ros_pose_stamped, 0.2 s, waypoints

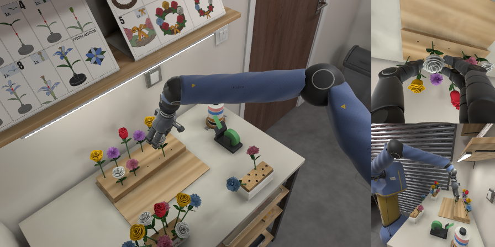R 1005 87 189, 27 15 -95, -39 92 4, 41, tips 0 -32 176, 15 32 178, -15 31 178. Base. Camera 175 380 1156, 62 -31 -72, -50 -86 -6
pose: {position: {x: 1.0047, y: 0.0874, z: 0.1886}, orientation: {x: -0.191, y: 0.969, z: 0.048, w: 0.150}}
gripper: {position: 0.0409}
thumb: {thumb_x: 0.0000, thumb_y: -0.0319, thumb_z: 0.1763}
index: {index_x: 0.0152, index_y: 0.0320, index_z: 0.1780}
middle: {middle_x: -0.0152, middle_y: 0.0310, middle_z: 0.1776}
base: {forward: 0.0000, left: 0.0000, turn_left: 0.000}

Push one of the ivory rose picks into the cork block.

pose: {position: {x: 0.9720, y: 0.0557, z: 0.2075}, orientation: {x: -0.225, y: 0.966, z: 0.051, w: 0.118}}
gripper: {position: 0.0265}
thumb: {thumb_x: 0.0000, thumb_y: -0.0212, thumb_z: 0.1736}
index: {index_x: 0.0152, index_y: 0.0224, index_z: 0.1760}
middle: {middle_x: -0.0152, middle_y: 0.0224, middle_z: 0.1757}
base: {forward: 0.0001, left: 0.0001, turn_left: 0.000}
